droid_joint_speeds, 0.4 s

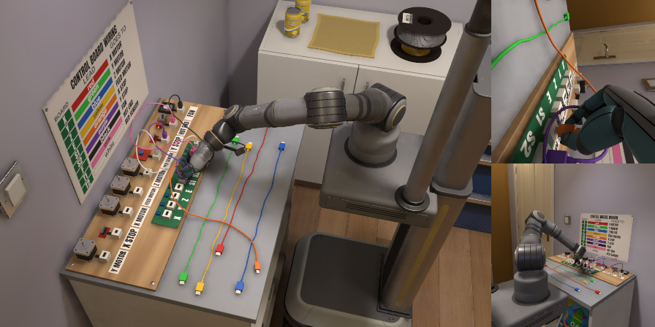R joints -60 58 -57 110 -44 -64 15, 558 198 907, 64 6 -77, 14 97 20, 0, tips 9 32 104, 14 51 106, 6 37 53. Torso joints 572. Base. Camera 163 1054 1960, 17 -66 -74, -97 -24 0

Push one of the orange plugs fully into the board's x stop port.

[0.03, 0.01, 0.00, -0.01, -0.02, -0.06, -0.04, 1.00, 0.000, 0.000, 0.000, 0.000, 0.000, 0.000, 0.000, 0.000, 0.000, 0.000, 0.000, 0.000, 0.000]
